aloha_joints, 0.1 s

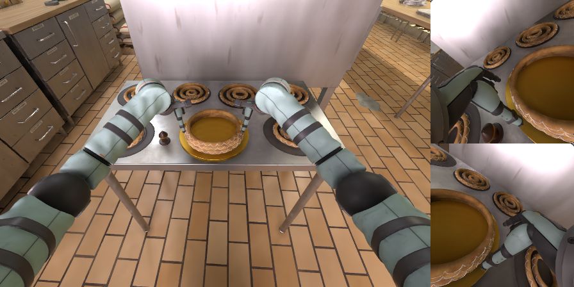R joints 73 24 -29 61 55 -80 68, 733 -102 84, 4 26 -97, 99 -13 1, 59, tips 13 -10 103, 13 86 105, 5 36 61. L joints 72 26 -28 62 56 -80 67, 733 114 82, 4 -26 -97, -99 -12 -1, 60, tips 13 10 103, 12 -89 104, 5 -36 62. Torso joints 163. Base. Head 0 33. Camera 206 0 516, 69 0 -72, 0 -100 0
[1.254, 0.452, -0.494, 1.087, 0.976, -1.392, 1.167, 0.74, 0.013, 0.010, 0.103, 0.012, -0.089, 0.104, 0.005, -0.036, 0.062, 1.269, 0.427, -0.499, 1.073, 0.960, -1.397, 1.186, 0.73, 0.013, -0.010, 0.103, 0.013, 0.086, 0.105, 0.005, 0.036, 0.061, 0.163, 0.000, 0.000, 0.000, 0.000, 0.573]

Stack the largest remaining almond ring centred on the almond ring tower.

[1.261, 0.454, -0.489, 1.092, 0.985, -1.409, 1.172, 0.75, 0.013, 0.011, 0.103, 0.012, -0.089, 0.104, 0.005, -0.037, 0.062, 1.276, 0.429, -0.494, 1.078, 0.968, -1.415, 1.192, 0.74, 0.013, -0.011, 0.103, 0.013, 0.089, 0.104, 0.005, 0.037, 0.063, 0.163, 0.000, 0.000, 0.000, 0.001, 0.574]
